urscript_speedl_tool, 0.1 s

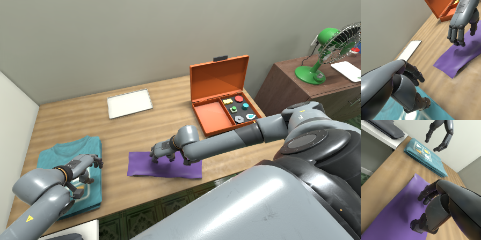R -77 711 285, -2 100 1, -100 -2 1, 50, tips 17 14 124, 27 80 125, 6 80 125, -16 80 121. L -333 623 196, -1 100 -2, -14 -2 -99, 40, tips 17 -19 124, 26 -75 125, 6 -75 124, -15 -75 121. Base. Camera 754, 0 81 58, 100 0 0

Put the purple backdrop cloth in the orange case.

speedl(in_tool([0.019, -0.006, 0.095, 0.00, 0.00, 0.00]), a=5) # right
rq_move(122) # right
set_thumb([0.000, 0.000, 0.000]) # right
set_index([0.000, 0.000, 0.000]) # right
set_middle([0.000, 0.000, 0.000]) # right
set_ring([0.000, 0.000, 0.000]) # right
speedl(in_tool([0.000, 0.000, 0.000, 0.00, 0.00, 0.00]), a=5) # left
rq_move(147) # left
set_thumb([0.000, 0.000, 0.000]) # left
set_index([0.000, 0.000, 0.000]) # left
set_middle([0.000, 0.000, 0.000]) # left
set_ring([0.000, 0.000, 0.000]) # left
set_base([0.000, 0.000, 0.00])
